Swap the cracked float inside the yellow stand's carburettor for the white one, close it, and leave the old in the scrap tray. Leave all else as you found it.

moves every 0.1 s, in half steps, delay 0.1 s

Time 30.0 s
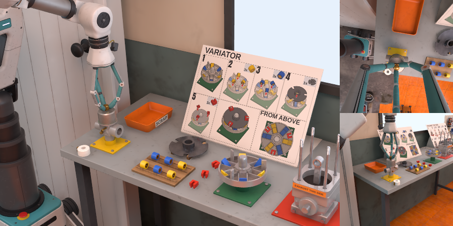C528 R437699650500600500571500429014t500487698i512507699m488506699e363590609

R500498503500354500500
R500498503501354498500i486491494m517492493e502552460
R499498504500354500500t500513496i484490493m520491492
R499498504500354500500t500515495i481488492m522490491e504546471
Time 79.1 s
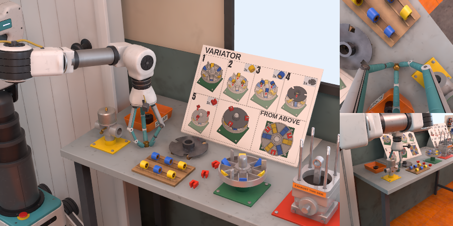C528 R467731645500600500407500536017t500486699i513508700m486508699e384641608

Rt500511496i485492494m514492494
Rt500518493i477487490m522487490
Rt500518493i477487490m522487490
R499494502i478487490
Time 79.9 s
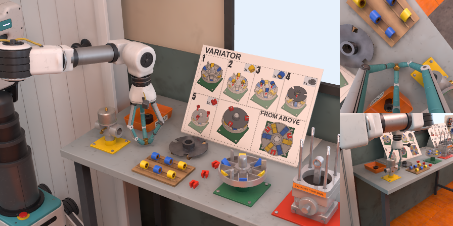C528 R467726645500600500405500532014t500488698i511507699m488507699e384638608

R481380506500448500500e483438490
R470378508500438500500e477444484
R457390508500436500500e471444479
R447404511500436500500
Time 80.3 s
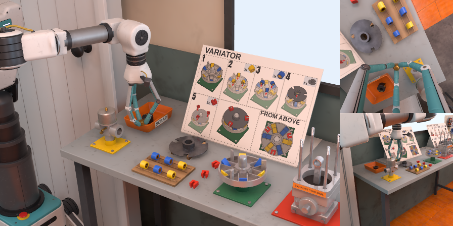C528 R463707646500600500400500501014t500487698i511507699m488507699e380628605

R435422512499440502500
R423440514499442502500
R411458517499446502500
R401474517502450501500
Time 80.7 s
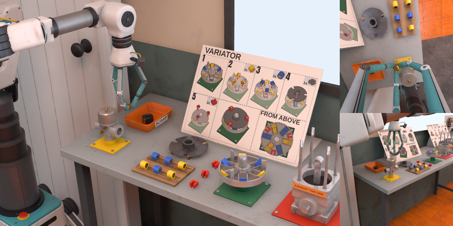C528 R453697647501600500404500472014t500487698i511507699m488507699e375623601

R407486516502460501500e448494455
R422494515502470501500e457496464
R450496511t500512496i484490493m516490493
R474498508499492502500t500511496i485491493m515491494
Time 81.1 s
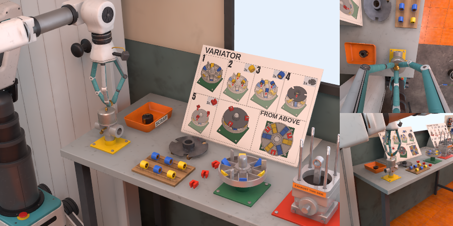C528 R438695650501600500413501451014t500487698i511507699m488507699e366621593

hold
Ri485491494
R500498503
hold
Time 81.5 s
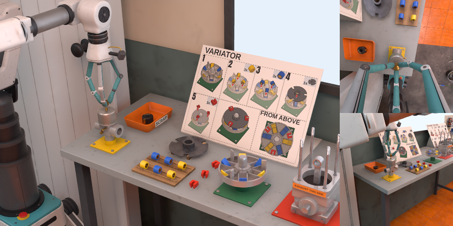C528 R437695650500600500414500450014t500487698i511507699m488507699e365621593

R500502503
R500508503
R500516503
R500518503
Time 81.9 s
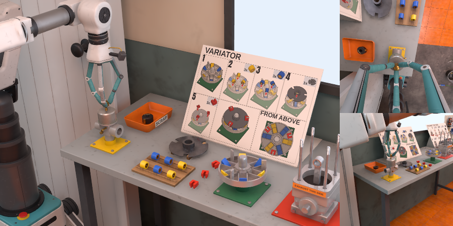C528 R437696650500600500414500450014t500487698i511507699m488507699e366622593

R500516503500502500500
R500510503500508500500
R500504503500520500500
R500500503500534500500t500512496i484490493m516490493
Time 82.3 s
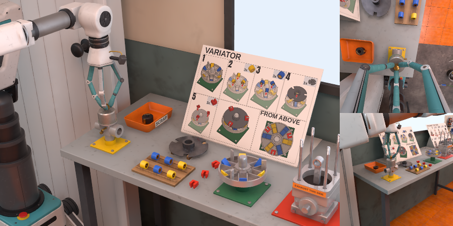C528 R437698650500600500412500453014t500488698i512507699m488507699e366623593

R499500502500554500500t500511497i485491494m515491494e496492499
R499500502500572500500
R499500502500596500500t500512496i484491493m515490493e495478504
R500500503500618500500t500511496i485492494m514490494
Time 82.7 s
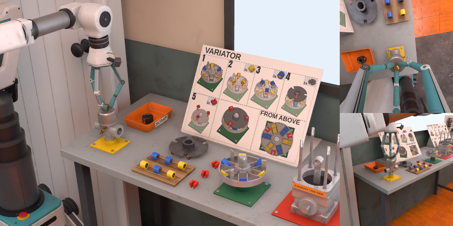C528 R437699650500600500401500487014t500487699i512506699m488507698e365621593

R500500503500634500500t500513495i482491492m516489493
R499500504500644500500t500511496i485492494m514490494e497472508
R498500503500646500500t500512496i483491493m515490494
R499500504499648502500t500514496i481490492m517488493e496464512
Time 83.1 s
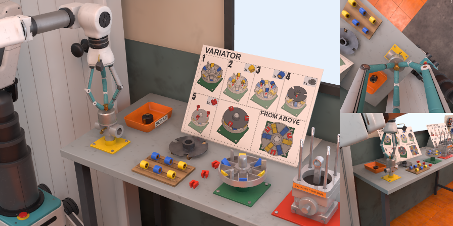C528 R437699650500600500414500551014t500487698i512506699m488507698e365618594

R499500504499648502500t500515494i478489490m520487491
R499500504500650500500t500517494i478488490m521486491e498468513
R499500504500650500500t500515495i480490492m518488492
R499500504500648500500t500517494i478489490m520487491e497466515
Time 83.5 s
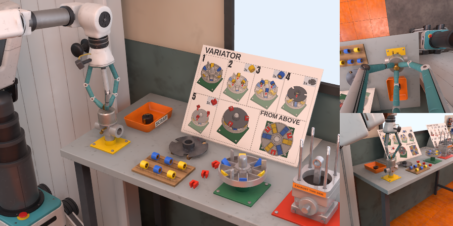C528 R437699650500600500490500599013t500487698i512506698m488507698e364611596

R499498504500648500500
R499498504500648500500e498460520
R499500504500648500500
R500498503500648500500e497456525
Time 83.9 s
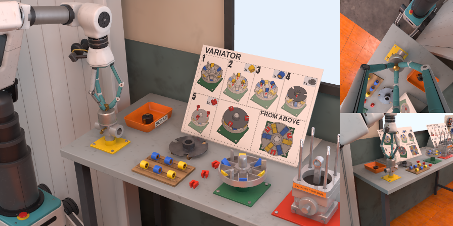C528 R437699650500600500566500575013t500487698i511506698m488507698e364604599

R500500503500648500500
R500498503500650500500e498454530
R500498503500650500500
R500500503500650500500e497452538
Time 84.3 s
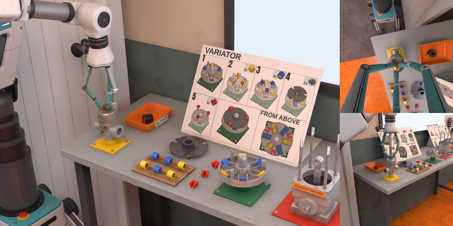C528 R437699650500600500600500502013t500487698i511506698m488507698e363597604

R500500503500648500500
R500500503500648500500e499450546
R500498503500648500500
R500498503500648500500e502450556
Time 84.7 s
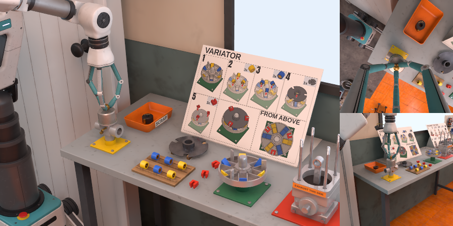C528 R437699650500600500569500428013t500488698i511506698m488507698e363589611

R500498503500648500500
R500498503500648500500e503450567
R500498503500624500500
R500498503498580499500
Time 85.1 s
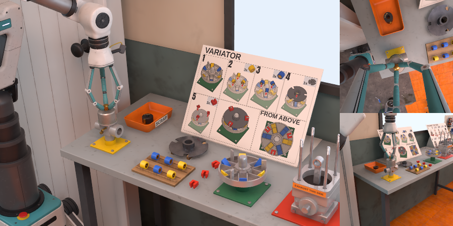C528 R437699650500600501497501400013t500488698i511506698m488507698e363580621

hold
hold
R500498503500504500500
hold
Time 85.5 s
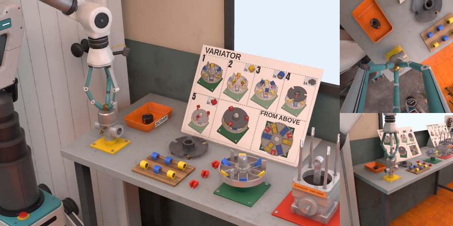C528 R437699650500600500480500402013t500488698i511507698m488507698e363578624

hold
Rt500512495i484491493m516489493
R500498503500498500500t500504499i494497498m506496498
R500498503500494500500t500499500i501500500m499500500
R499496502500490500500t500499500i501501500m499501500
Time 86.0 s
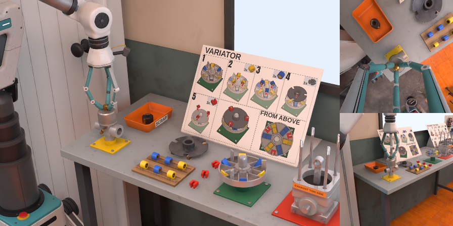C528 R437699650500600500481500402016t500487698i512507699m487507699e363579624

R499496502500472500500t500498500i501501500m499501500
R499496502500450500500t500498500i502501500m499501500
R498498503500418500500t500497500i503501500m498501500e501530458
R500498503500392500500t500497500i503501500m498501500
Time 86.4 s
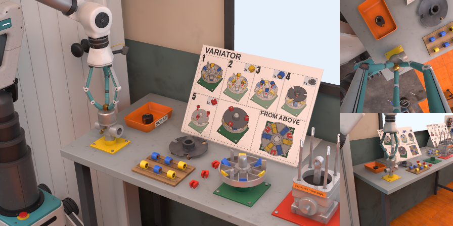C528 R437698650500600500504500400021t500484698i515509699m485509699e362581620

R499498504498374499500t500497500i503501500m498501500
R500498503498366499500t500497501i502501501e502552442
R499498502500362500500m498501501
R499498502500362500500e502552452
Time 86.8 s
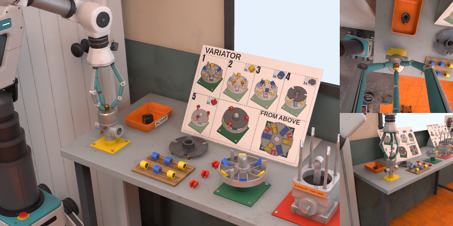C528 R437698650500600500569500428028t500479699i518510699m483510699e363589611

R499498502500362500500
R500498503500360500500i501501500e503548462
R500498503500360500500
R500498503500360500500e505546469
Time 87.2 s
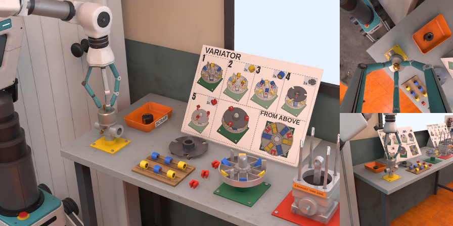C528 R437698650500600500600500497029t500479699i518511700m482510700e363597604

R500500503500362500500
R499500502498362499500
R498500503498362499500e503542475
R500498503500360500500
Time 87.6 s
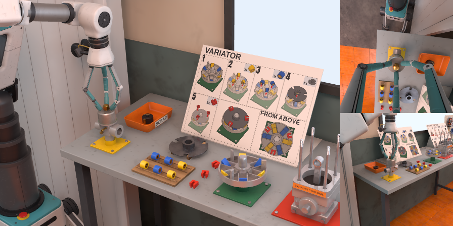C528 R437699650500600500574500568030t500479699i519511700m482510700e363604599

R500496503500360500500e504538481
R499498504500360500500
R500498503500362500500e505538484
R499500504500362500500
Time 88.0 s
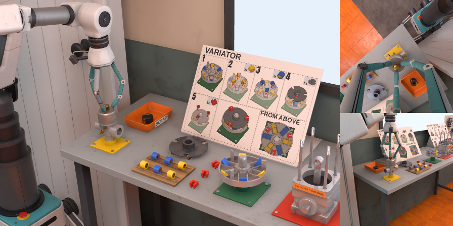C528 R437698650500600500505500600030t500479699i519511700m482510700e364610596

R500500503498360499500e505532489
R500498503500360500500
R499498502498360499500
R499498502500362500500e503532490
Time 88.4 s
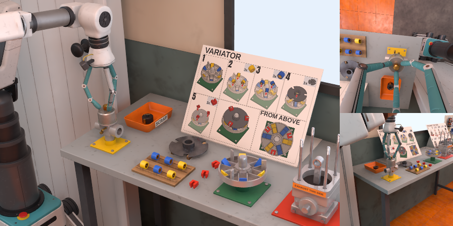C528 R437698650500600500434500575030t500479699i519511700m482510700e365615595

R499498502500362500500
R500498503500360500500
R499498504500360500500e503528492
R499498504500368500500
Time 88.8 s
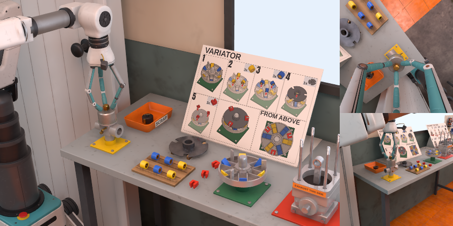C528 R437699650500600500400500507030t500479699i519511700m482510700e365621593

R500498503500404500500
hold
R500498503500478500500
hold
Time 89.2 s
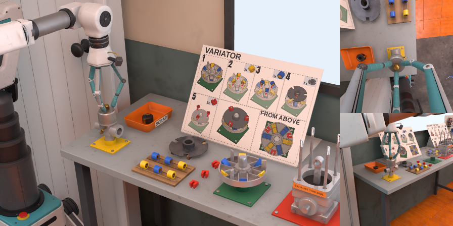C528 R437698650500600500406500466030t500479699i519511700m482510700e366623593

hold
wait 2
R499498502500504500500t500505500i495497500m505497500
R499498502500506500500
R499498502500508500500t500505500i495497500m505497500
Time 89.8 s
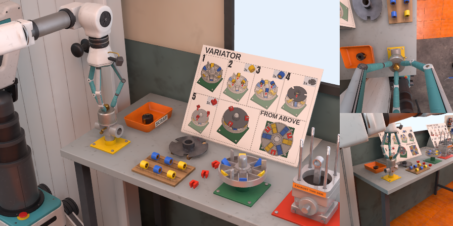C528 R437698650500600500406500466023t500482699i516509700m484509700e366623593

R499498504498512499500i497498499m504498499
R499498504498528499500t500509497i489494496m511494496
R499498504500550500500t500514495i483490493m518490492e496490499
R500498503500582500500
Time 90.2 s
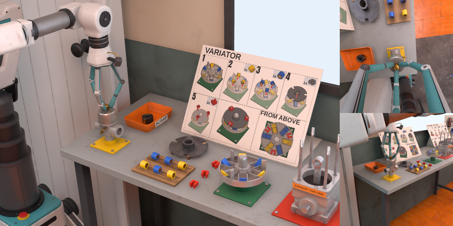C528 R437698650500600500403500475015t500486699i512507699m488507699e366622593

R500498503500608500500m515490494
R500498503500626500500i483492494
R500498503500634500500m515489494e495470506
R499498502500638500500
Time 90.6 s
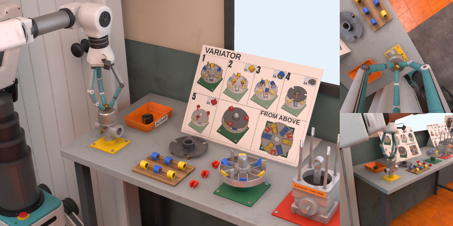C528 R437699650500600500406500533014t500487699i512506699m489507699e365619593

R500498503500640500500
R499498504500640500500e496470509
R500498503500640500500
R500498503499638502500e497462515
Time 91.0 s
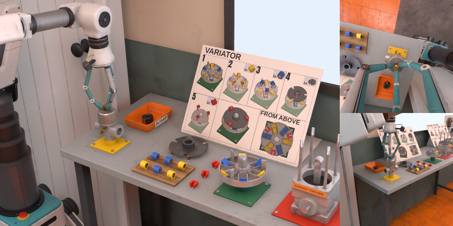C528 R437699650500600500456500590014t500487699i512506699m489507699e364613595

R500498503499638502500
R499498504500638500500
R499498504500640500500e497468515
R499498504500640500500
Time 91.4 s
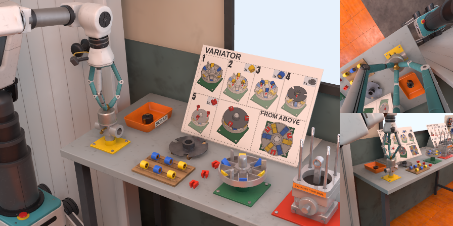C528 R437699650500600500531500595014t500487699i512506699m489507699e364608598

R500498503500640500500e495458521
R500498503500638500500
R500498503500638500500i483492493m516489493e497458525
R500498503500638500500i484493494m515489494
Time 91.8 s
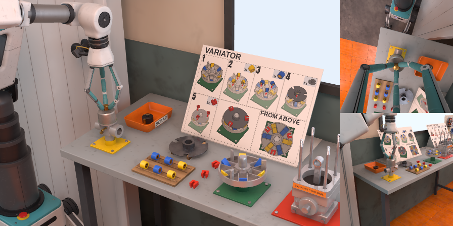C528 R437699650500600500588500547014t500487699i512506699m489507699e363601601

R500498503500638500500e497460528
R499498504500638500500
R500498503500640500500e497454538
R500498503500640500500
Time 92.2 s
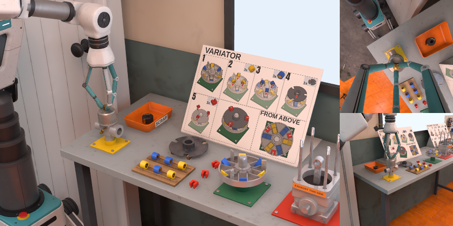C528 R437699650500600500596500472014t500487699i511507699m488506699e363594606

R500498503500640500500e497450545
R500498503500638500500
R500498503500638500500i485491494m517490493e501452553
R500498503500638500500
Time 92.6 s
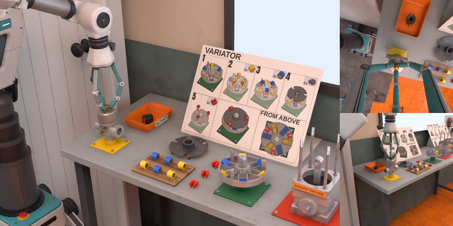C528 R437699650500600500549500413014t500487699i511507699m488506699e363586614

R500498503500632500500
R500498503500596500500
R500498503500554500500
Ri483490493m518488492
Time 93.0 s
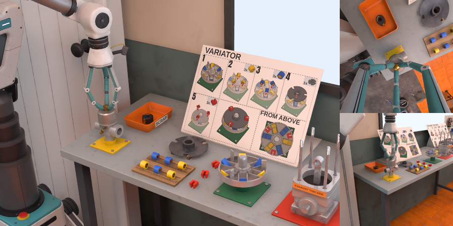C528 R437699650500600500485500401014t500487699i511507699m488507699e363580621

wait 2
Rt500513496m518489492
Rt500506498i492495497m509494497
Rt500499500i500500501m500500501
R499498504500498500500i501500500m499500500
R499498504500494500500t500499500i501501500m499501500
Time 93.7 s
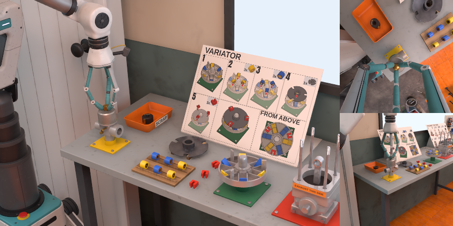C528 R437699650500600500480500402017t500486699i512508700m487507700e363580621

R499498502500482500500t500498500i501501499m499501499e501506496
R499498502500464500500t500497500i502501500m498501500
R499498502500436500500i503501500m497501500
R500498503498404499500t500498500i503501500m497502500
